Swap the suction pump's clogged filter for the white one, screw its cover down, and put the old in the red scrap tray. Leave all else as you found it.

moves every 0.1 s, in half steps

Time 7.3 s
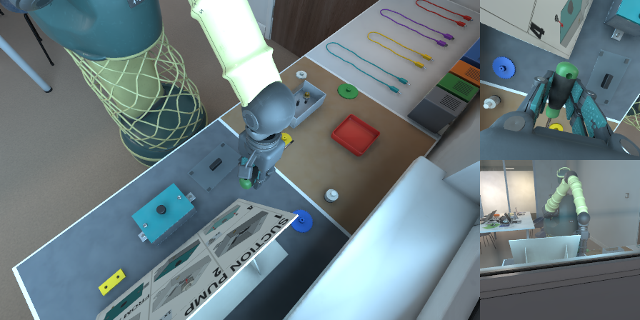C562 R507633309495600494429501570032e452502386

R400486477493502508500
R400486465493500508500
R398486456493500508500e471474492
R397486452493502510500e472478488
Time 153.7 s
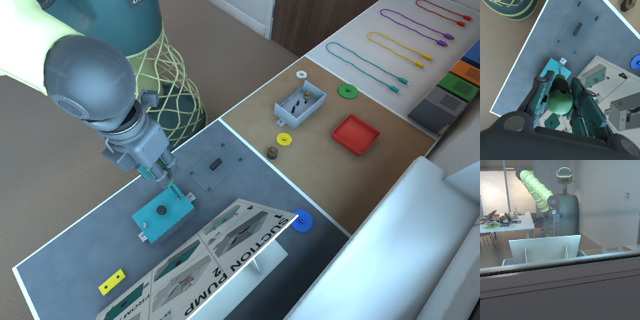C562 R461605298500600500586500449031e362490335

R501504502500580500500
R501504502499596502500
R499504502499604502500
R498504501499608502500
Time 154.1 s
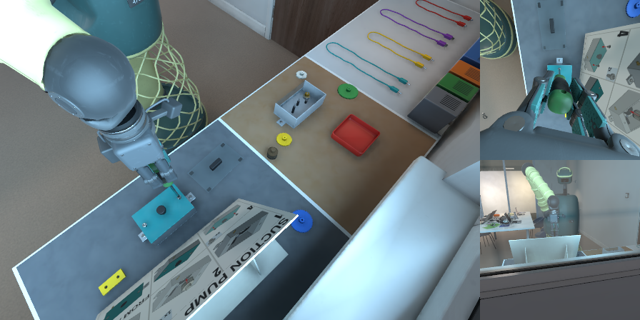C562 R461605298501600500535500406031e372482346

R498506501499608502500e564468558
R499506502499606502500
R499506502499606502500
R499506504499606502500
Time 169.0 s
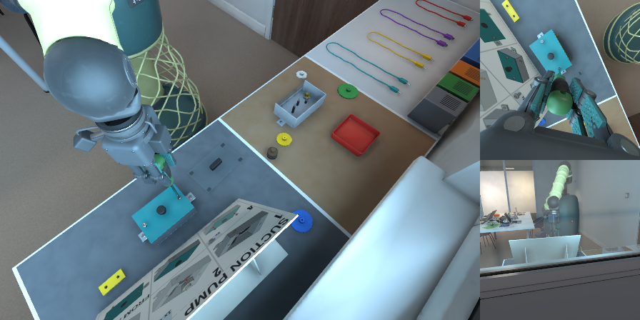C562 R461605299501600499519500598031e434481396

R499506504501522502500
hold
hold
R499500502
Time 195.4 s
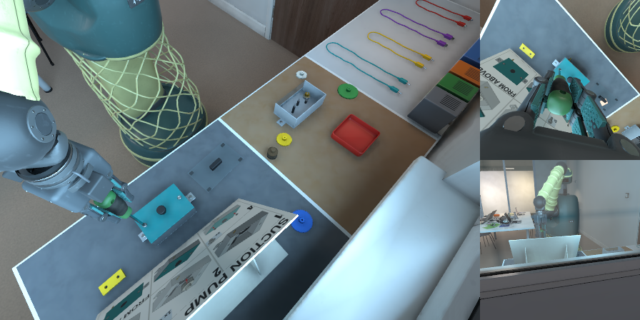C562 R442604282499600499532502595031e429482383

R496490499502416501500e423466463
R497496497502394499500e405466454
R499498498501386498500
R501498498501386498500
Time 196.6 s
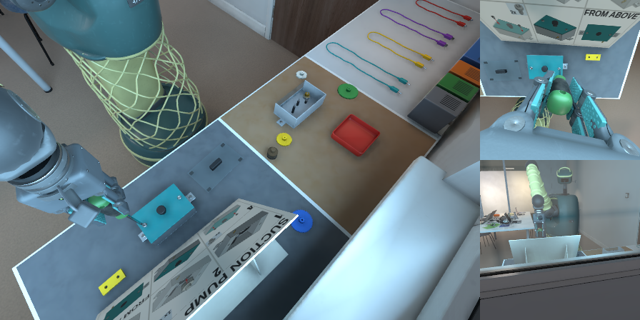C562 R442603280501600500417501445031e372477351

R504498501500384500500
R502498501500386500500
R501498502500386500500
R501498502500386500500e432552447
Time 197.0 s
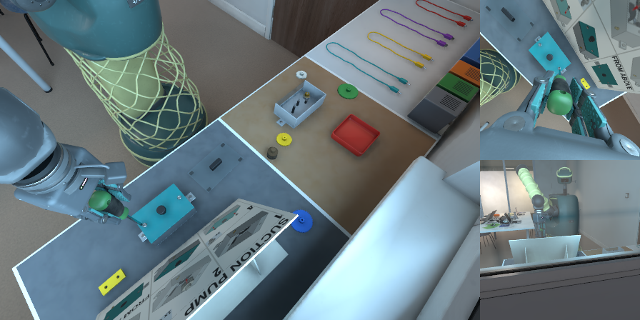C562 R442603280500600501489501401031e356486339

R501500502500384500500
R501500502500384500500
R501500504500388500500e450554458
R500498506500396500500
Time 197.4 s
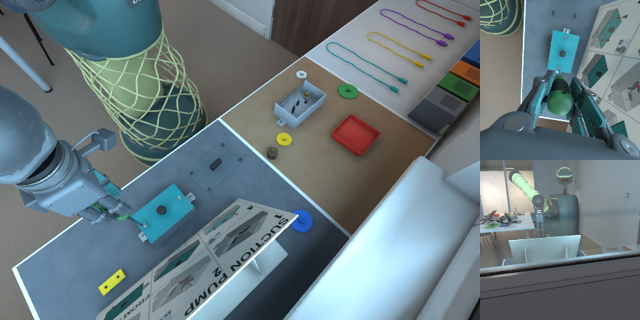C562 R442603281500600501569501428031e344498329

R499498504500418500500
R499498502500444500500
R501498502500472500500
R501498502
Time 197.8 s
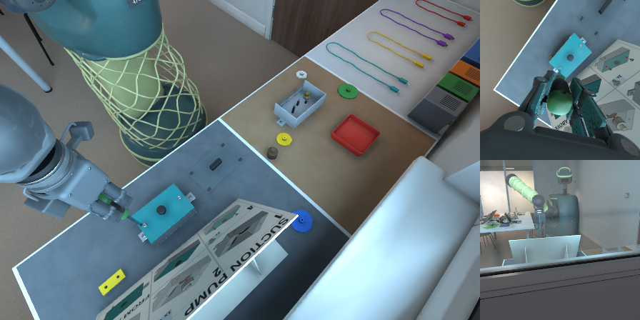C562 R442603281500600501594501465031e339504325

hold
R499500502500500500500
hold
hold
hold
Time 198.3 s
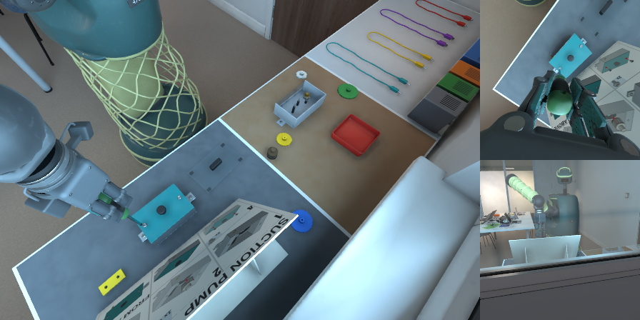C562 R442603281500600501594501465031e339504325

R503500503
R503504505
R503506505
R501506502
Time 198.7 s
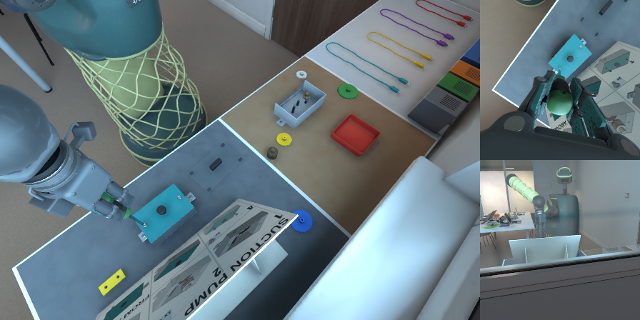C562 R443604282499600501594501465031e340504325

R500508500
R500510500500504500500e499506496
R502506501500526500500e505496504
R502502501500554500500
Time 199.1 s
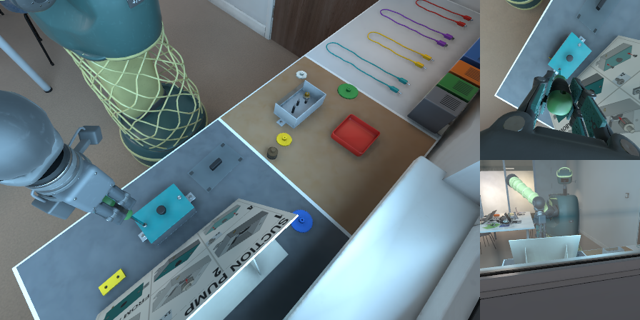C562 R443606281500600501588501453031e341504325

R502500501498582499500
R502500501498600499500e537452531
R501500498500608500500
R499500498500608500500
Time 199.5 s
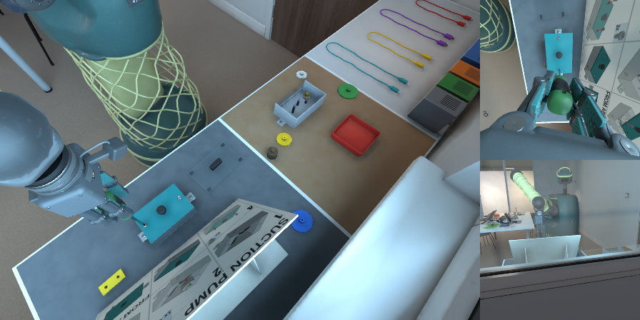C562 R443606281501600501532501405031e348495331

R498502499499608502500e556452545
R500502500499608502500
R500502500499608502500
R498502501499608502500
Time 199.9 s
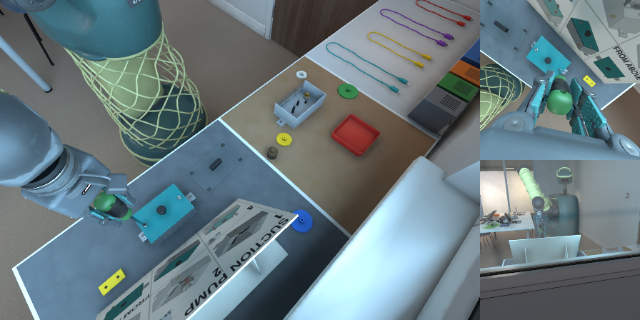C562 R442606280501600501452501412031e361484342

R497502503499608502500e573462550
R497502503499608502500
R499502502499608502500
R501504502499608502500
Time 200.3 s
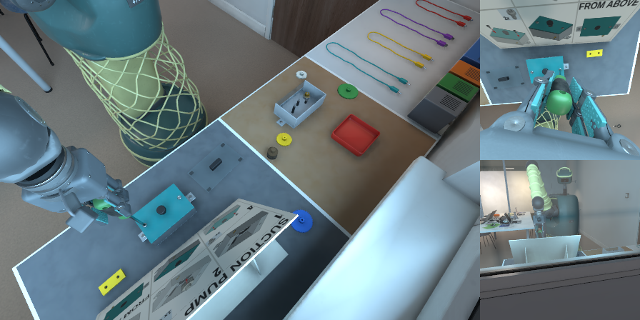C562 R442606281502600500403502475031e376477353

R501504504499608502500
R501504504499608502500e589490551
R501504502501608502500
R501504502501608502500
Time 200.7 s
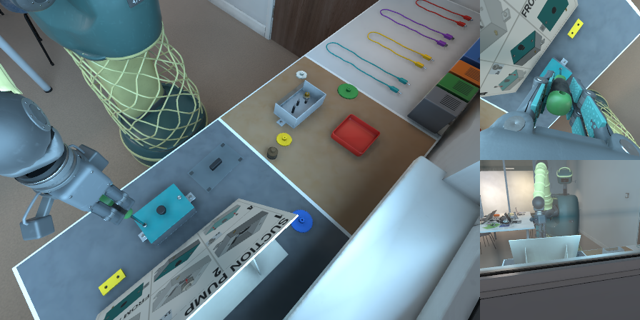C562 R442606281502600499416502554031e394474364

R501504502501608502500
R501506502501608504500
R501506502501608504500
R501506504501610502500e592528543
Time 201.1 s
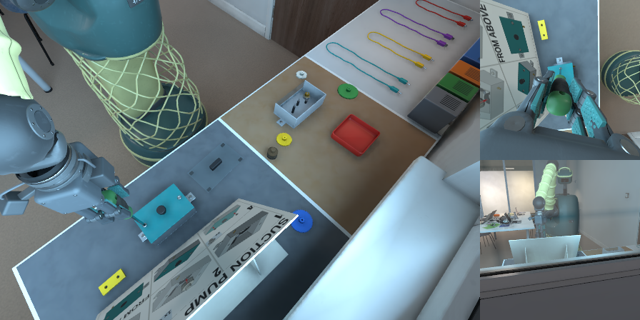C562 R442606281501600499482501598031e414476375

R499506504501608502500
R499506504501600502500
R501506502501562502500
R503506503501522502500
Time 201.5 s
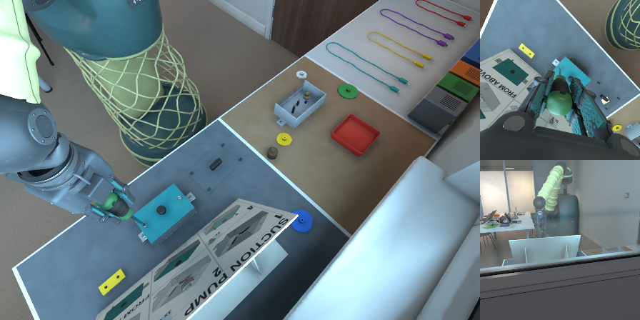C562 R442605282500600498540502592031e428482382

hold
hold
hold
R499500502
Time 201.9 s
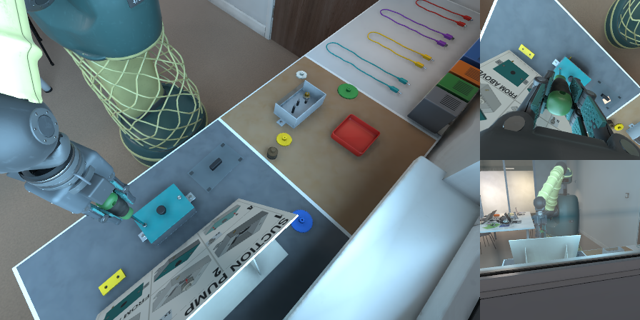C562 R442605282499600498541502591031e429483383

R499492502502494501500
R499488502502470501500
R499486502502444501500
R500492500502416501500
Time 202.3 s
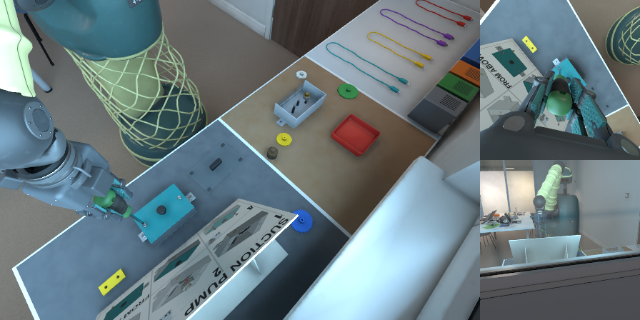C562 R442603282499600499512501599031e425480381

R498496499502394501500
R498496499501386498500e404470451
R500496500501386498500
R500498500500384500500e403486447
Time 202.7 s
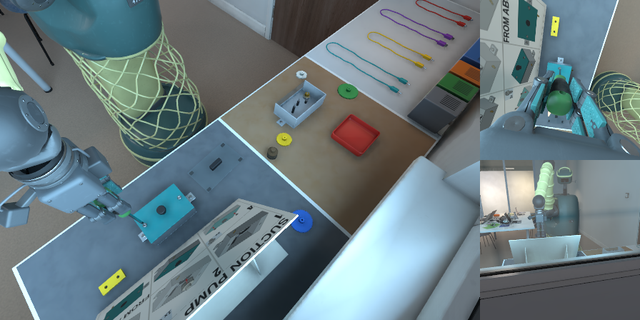C562 R442603282500600500433500574031e406474372

R502500499500384500500
R501498498501386498500
R500496500500386500500
R500496500500384500500e408514444
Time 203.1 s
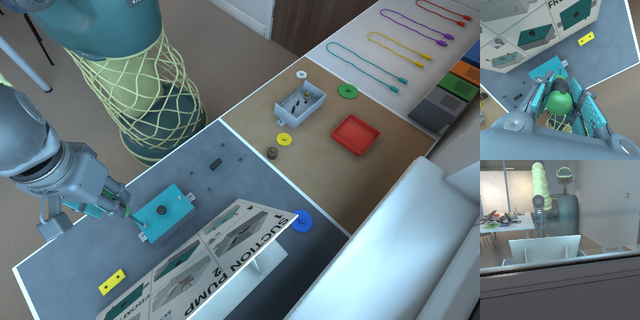C562 R442603281500600500400500496031e386474360

R502498501500384500500
R500500500500386500500
R500500500500386500500e415532442
R502498501500384500500
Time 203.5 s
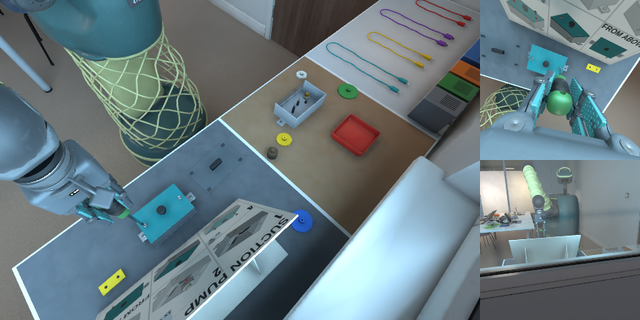C562 R442603281500600500439500421031e367479348

R500498500500384500500
R499498502500386500500
R501498502500386500500e430554446
R501498502500384500500
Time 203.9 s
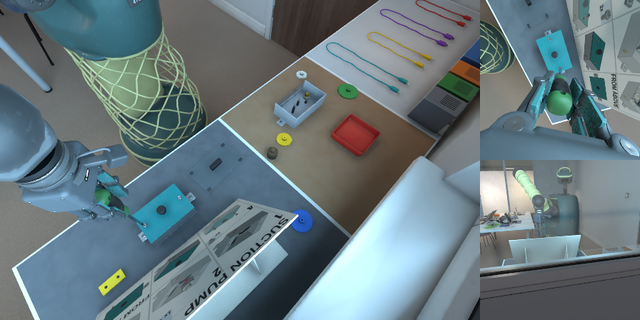C562 R442603281500600501522501402031e352489336

R500500500500386500500
R500500500500388500500
R501500502500394500500e459554461
R501498502500418500500
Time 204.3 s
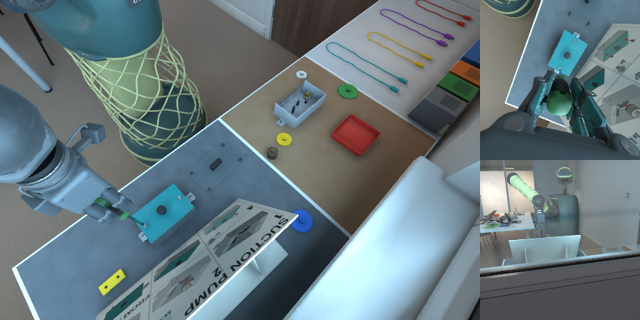C562 R442603281500600501586501448031e341501327

R499498502500446500500
R501498502500472500500
R501498502500490500500
hold
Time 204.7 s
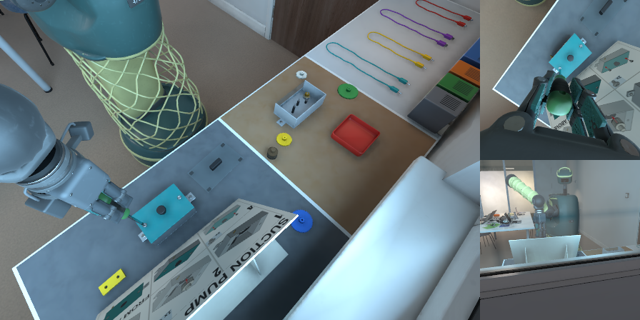C562 R442603281500600501594501465031e339504325

hold
hold
hold
R499502502
R499508502
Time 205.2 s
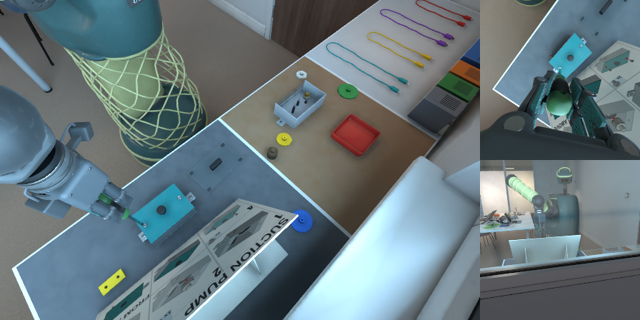C562 R442604281500600501594501465031e339505325

R499512502
R501514502500504500500
R501508502500526500500
R501502502500554500500e515478513
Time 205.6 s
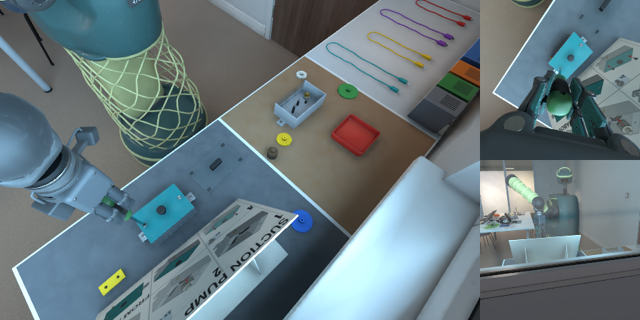C562 R442606281500600501591501458031e340504325

R501500502500582500500
R501500502500600500500
R502500501500608500500e545450538
R502500501499608502500
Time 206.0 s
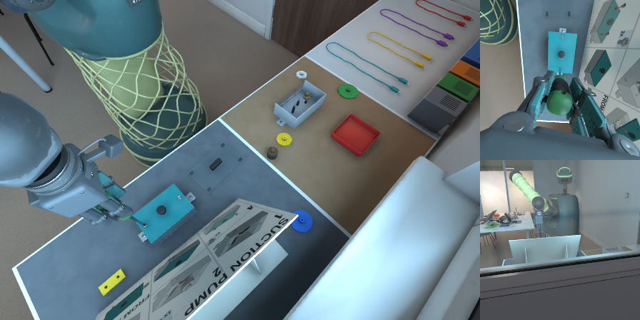C562 R442606281501600501541501409031e347495331

R500502500500608500500e554452543
R499502502500610500500
R499502502499608502500e565454548
R501502502499608502500
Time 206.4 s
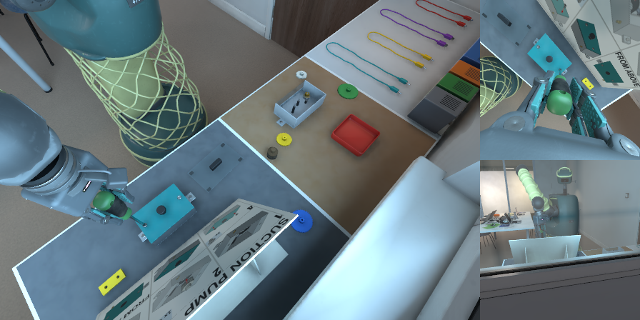C562 R442606281502600501461501408031e360485341

R501502502501608502500
R501502502501608502500
R501504502499608502500e581474551
R501504502499608502500
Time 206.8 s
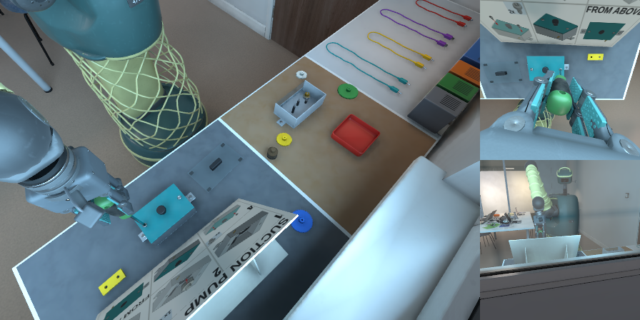C562 R442606281502600500406501465031e376477352

R499504502501608502500
R501504502501608502500
R501504502501608502500
R501504502501610502500
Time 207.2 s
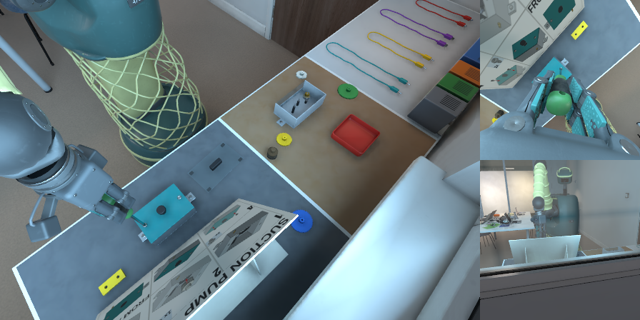C562 R442606281502600499411502545031e393474363

R501506502501610502500e596508549
R501506502501608504500
R499506502501608504500
R499506504501608504500e594528544
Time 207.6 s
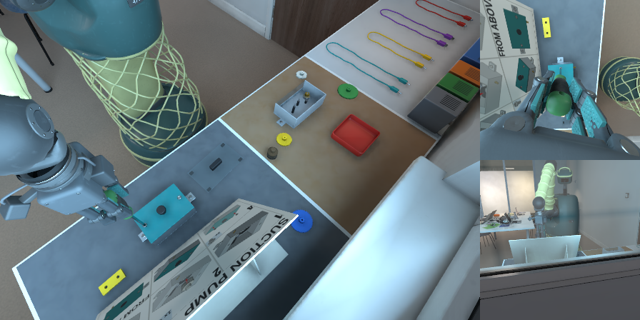C562 R442606281501600499473502596031e413476374

R499506504501608502500
R499506504501600502500
R501506504503562503500
R503506503501522502500
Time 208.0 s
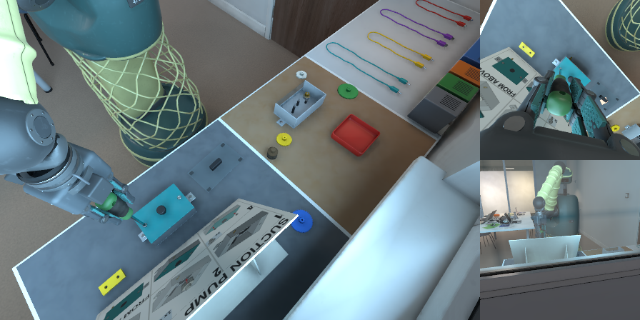C562 R442606281500600499539501592031e427482381

hold
hold
R499500502
R499492502502494501500
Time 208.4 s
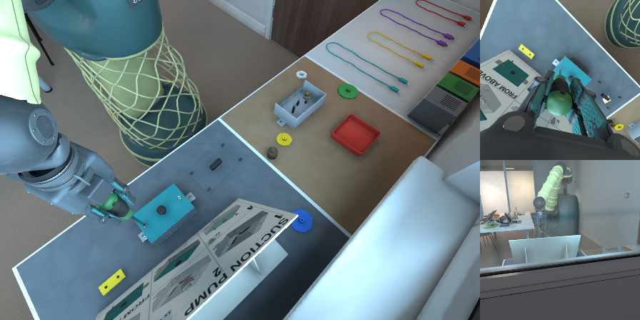C562 R442606281500600499541501591031e428482382

R499488502502470501500
R501486502502444501500
R499492502502416501500
R500496500502394501500
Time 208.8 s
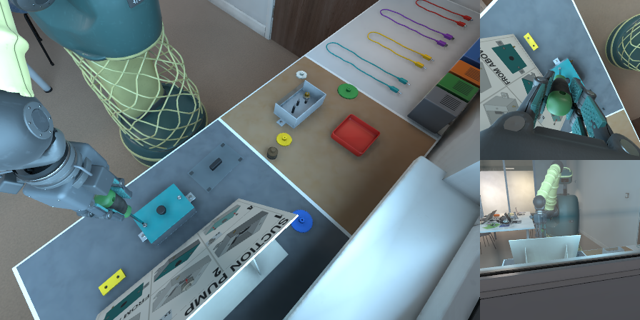C562 R442604282500600500503500600031e420478379

R500498500500386500500
R500498500500386500500e404478451
R501498502501384498500
R500496500501384498500
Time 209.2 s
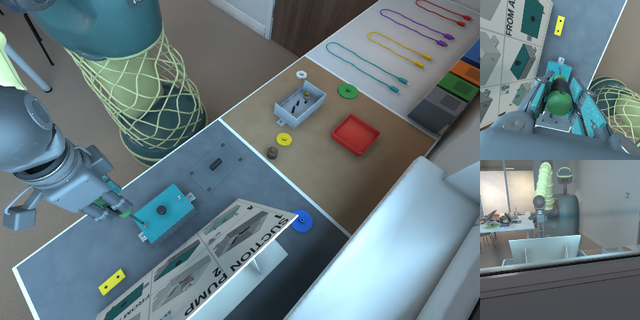C562 R442604282500600500425500567031e400474368

R500498500500384500500
R502498501500386500500
R502498501500386500500
R498498499500386500500e407522442
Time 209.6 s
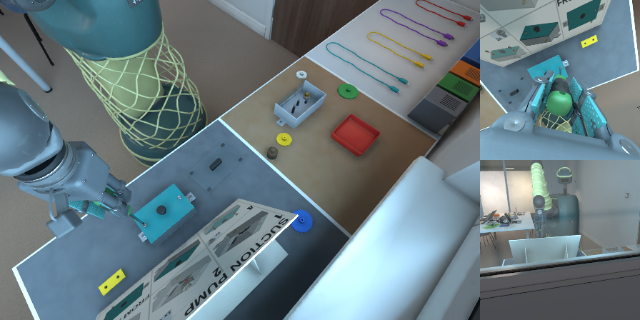C562 R442604282500600500401500485031e381475357

R498498499500384500500
R500498500500384500500
R502498501501386498500
R499498502500386500500e421544442
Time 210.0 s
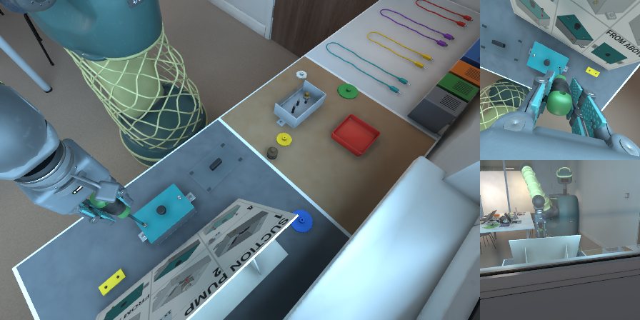C562 R442604281501600501448501415031e362482345

R498498501500384500500
R500500500500384500500
R502500501500386500500
R502498501500386500500e446558455
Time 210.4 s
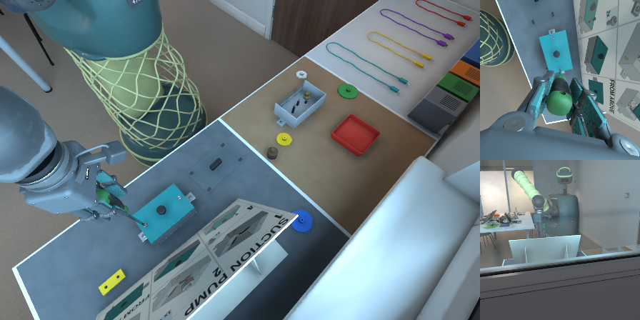C562 R442604281500600501532501405031e348493333

R500498500500388500500
R498500499500394500500
R500498500500416500500e470540473
R501498502498444499500
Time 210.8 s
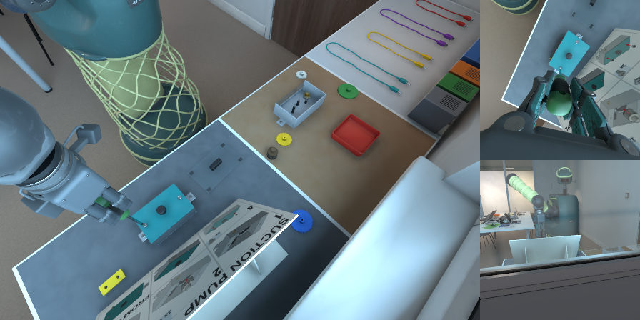C562 R442604281499600501589501454031e339503326

R501498502498472499500
hold
hold
R499500502
hold
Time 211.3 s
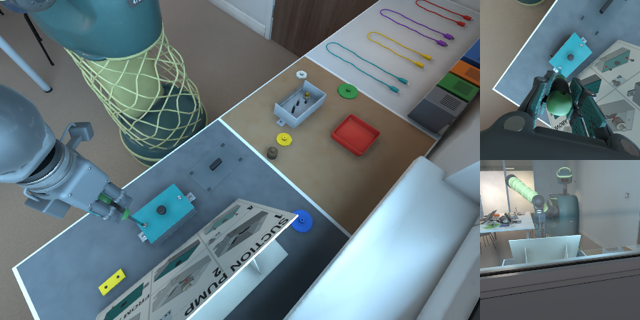C562 R442604281500600500594500465031e338505325

hold
hold
R501502502500498500500
R499508504
R499514502
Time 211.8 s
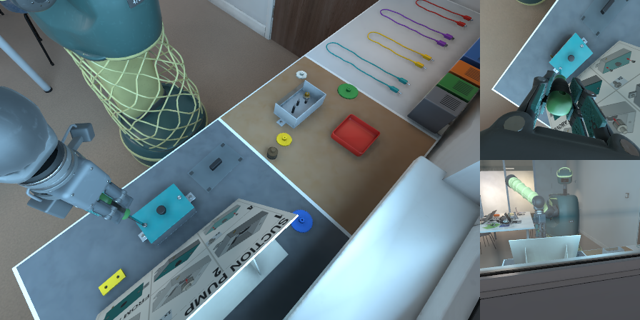C562 R442605281500600500594500466031e338505325

R499514502500506500500
R501508502500528500500
R501502502500556500500e518478511
R501500502500582500500
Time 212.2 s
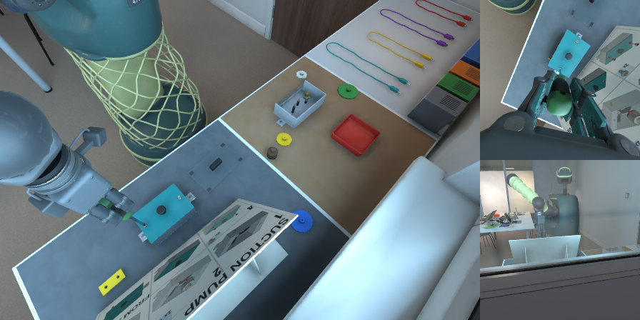C562 R442607281500600500580500439031e340503326

R502500501502598501500
R502502501502606501500e546452536
R502502501499610502500
R501502502499608502500e556450543
